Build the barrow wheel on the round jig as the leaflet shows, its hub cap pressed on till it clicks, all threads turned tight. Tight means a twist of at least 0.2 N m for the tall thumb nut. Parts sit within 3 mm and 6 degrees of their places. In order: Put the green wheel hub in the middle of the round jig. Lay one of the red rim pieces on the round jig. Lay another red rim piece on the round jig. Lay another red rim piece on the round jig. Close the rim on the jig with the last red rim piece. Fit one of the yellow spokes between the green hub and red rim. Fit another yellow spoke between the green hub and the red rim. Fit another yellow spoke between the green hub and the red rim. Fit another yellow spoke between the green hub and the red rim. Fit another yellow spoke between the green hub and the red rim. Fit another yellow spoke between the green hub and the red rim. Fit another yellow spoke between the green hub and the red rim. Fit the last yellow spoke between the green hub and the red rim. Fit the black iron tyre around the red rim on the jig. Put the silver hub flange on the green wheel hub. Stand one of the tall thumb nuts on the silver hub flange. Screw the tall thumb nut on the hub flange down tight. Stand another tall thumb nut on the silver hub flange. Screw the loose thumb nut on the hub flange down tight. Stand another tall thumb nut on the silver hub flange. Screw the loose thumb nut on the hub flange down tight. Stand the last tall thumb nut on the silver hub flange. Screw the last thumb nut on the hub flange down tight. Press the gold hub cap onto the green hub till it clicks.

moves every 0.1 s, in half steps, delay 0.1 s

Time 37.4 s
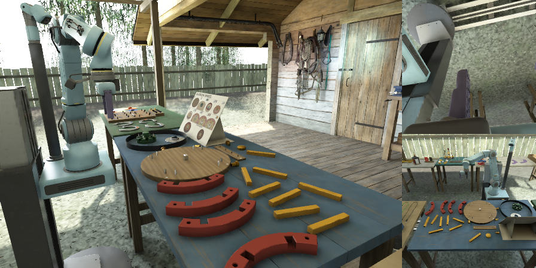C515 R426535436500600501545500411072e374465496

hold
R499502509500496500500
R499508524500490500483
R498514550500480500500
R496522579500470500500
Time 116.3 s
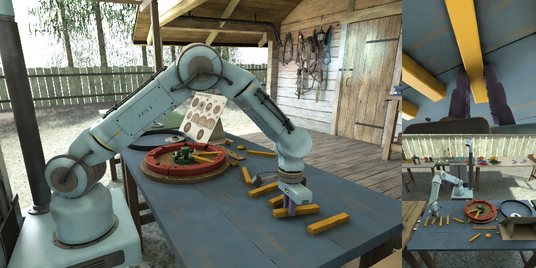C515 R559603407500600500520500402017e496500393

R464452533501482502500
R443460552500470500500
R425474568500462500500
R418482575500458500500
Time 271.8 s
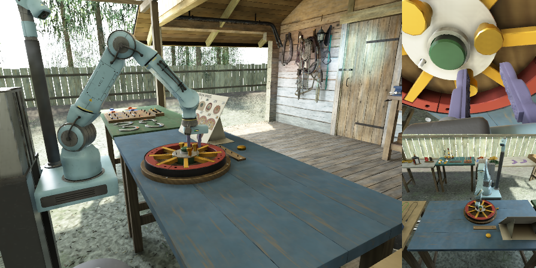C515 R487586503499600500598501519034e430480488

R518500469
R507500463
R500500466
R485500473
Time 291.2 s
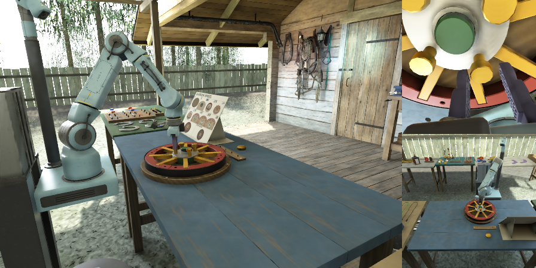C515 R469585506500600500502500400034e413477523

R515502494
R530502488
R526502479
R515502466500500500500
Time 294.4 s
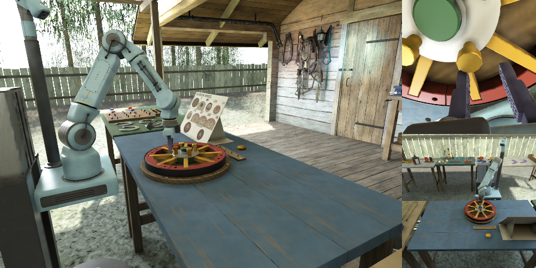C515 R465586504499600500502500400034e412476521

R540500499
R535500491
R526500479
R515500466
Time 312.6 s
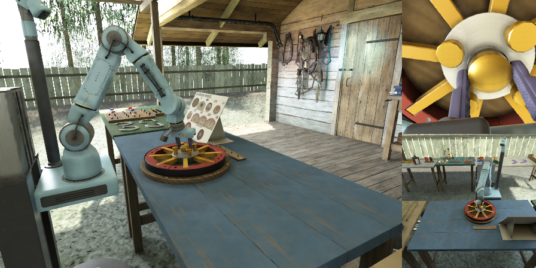C515 R474588510509598520593499464045e419474501

R496502500499500503500
R501500502501498502500
R503498503501496502500
R505500502
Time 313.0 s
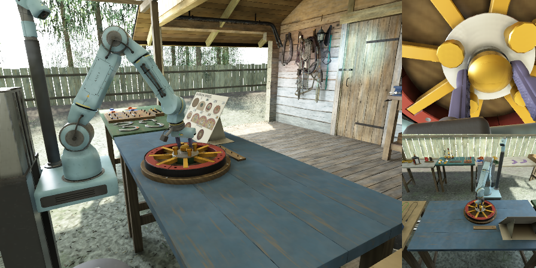C515 R474588510508598520593500464045e419474501

R503504503
R503506503499500498500
R503506503500502500500
R503506501500502500500
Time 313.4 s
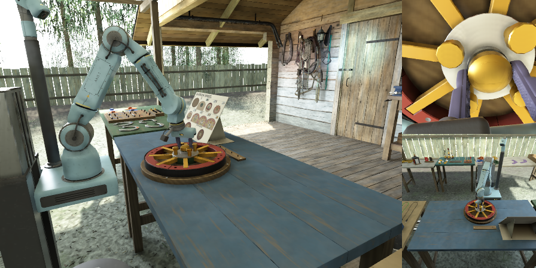C515 R474588510508598519593499464045e419474501

R500506500500502500500
R500506500500502500500
hold
R499504503
R497504503
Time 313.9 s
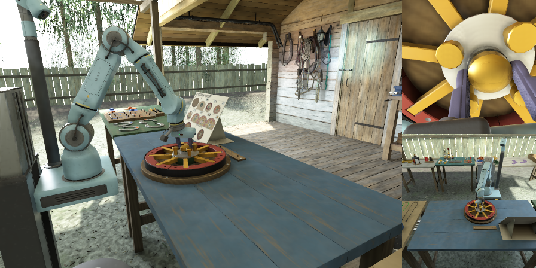C515 R474588510509598519593499463045e419474501

R497506503
R497506503
R497506508
hold
R495506510501500502500
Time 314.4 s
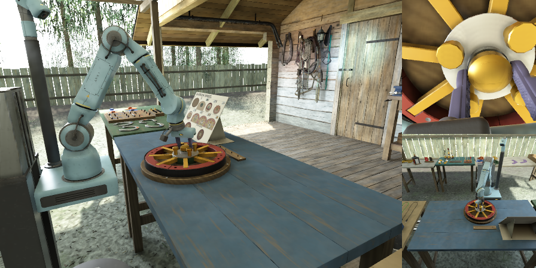C515 R474588510509598519593499463045e419474502

R496506512
R497506514
R500506511
R502506506500500500500
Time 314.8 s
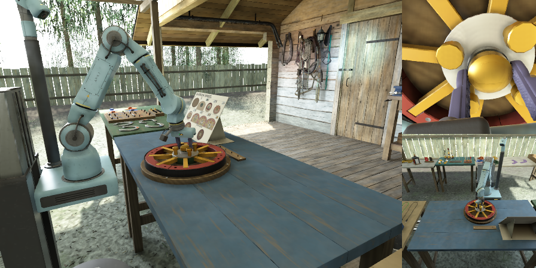C515 R474588510509598518592498462046e419474502

R501506504
R502504499500502500500
R501500497500504500500
R500498496
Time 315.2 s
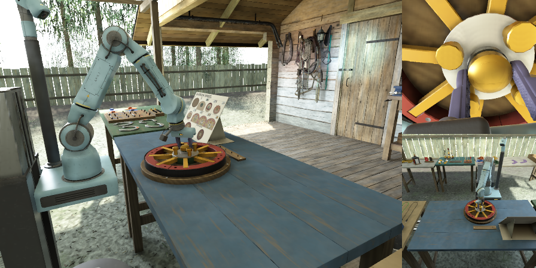C515 R474588510510598518592498460045e419474502

R499500496
R499502496
R500506496
hold
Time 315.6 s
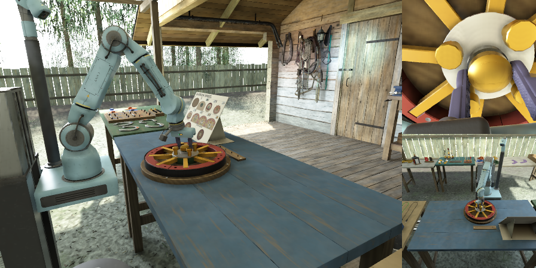C515 R474588510510598518592498460045e419474502

R501506497498500501500
R500506494498498501500
R496506491
hold
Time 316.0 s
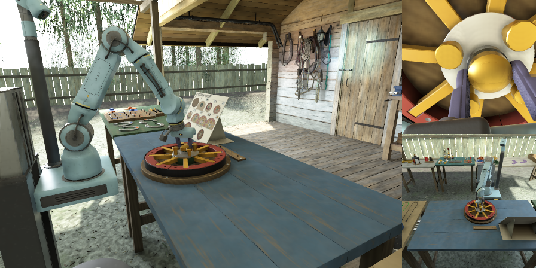C515 R474588510510598519592498461045e419474501

hold
R497504493
R499502496499500503500
R499500498499498503500
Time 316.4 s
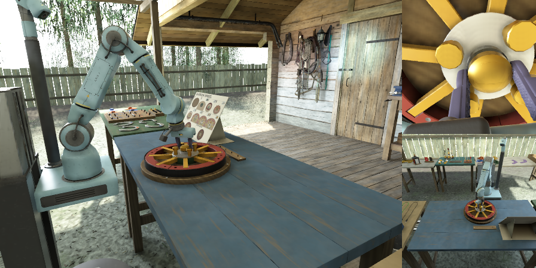C515 R474588510510598519592498462045e419474501

R501498502498496501500
R501502504
R501504504500498500500
R501506502
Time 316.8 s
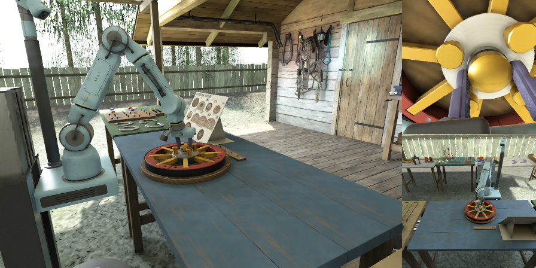C515 R474588510509598518593498463045e419474502

hold
R501506502500500500500
R500504500500502500500
R501504502
R501506504
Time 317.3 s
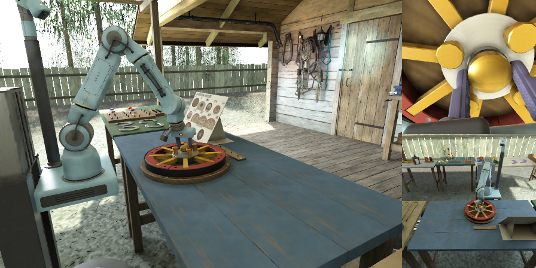C515 R474588510510598518593498463045e419474501

R502506506
hold
R505506507
R505504509
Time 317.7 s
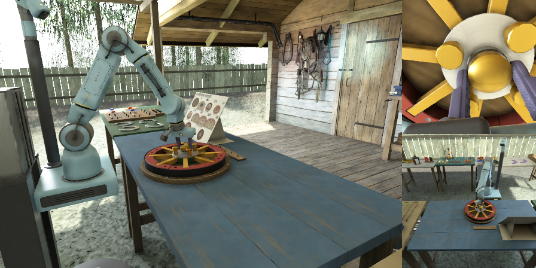C515 R474588510510598518593498463045e419474502

R508504510
R508504510
R507502508500500500500
R504500505502502499500
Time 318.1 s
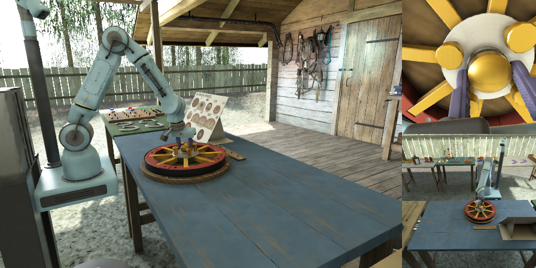C515 R475588510509598518592498462045e419475502

R501498502502504499500
R497500499
R497504497499502498500
R499506498
